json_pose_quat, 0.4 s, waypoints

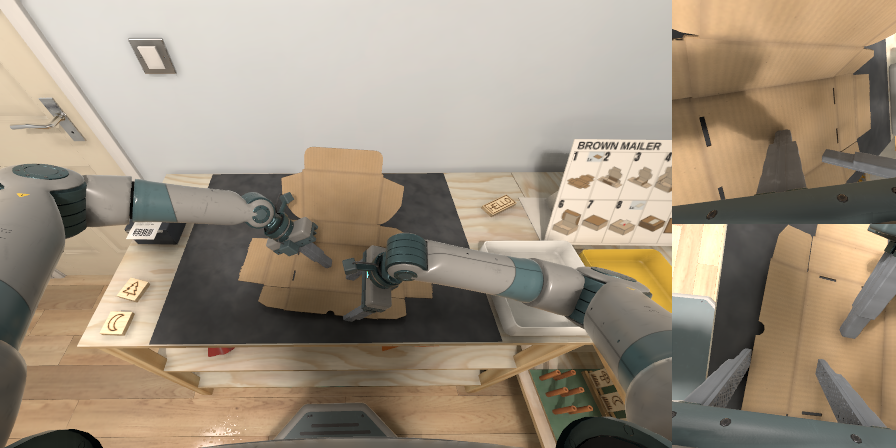R 436 -44 29, 13 34 -93, 99 -10 11, 93. L 544 17 16, -6 -60 -80, -9 -79 60, 0. Base. Head -1 52. Camera 126 -1 716, 62 -1 -78, -2 -100 0
{"right": {"position": [0.436, -0.044, 0.029], "rotation": [0.082, -0.721, -0.667, -0.168], "gripper": 0.093}, "left": {"position": [0.544, 0.017, 0.016], "rotation": [0.318, 0.947, -0.054, -0.015], "gripper": 0.000}, "base": [0.000, 0.000, 0.000], "head": [-0.020, 0.902]}

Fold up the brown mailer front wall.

{"right": {"position": [0.479, -0.050, 0.071], "rotation": [0.064, -0.723, -0.664, -0.179], "gripper": 0.092}, "left": {"position": [0.541, 0.017, 0.002], "rotation": [0.310, 0.949, -0.057, -0.017]}}
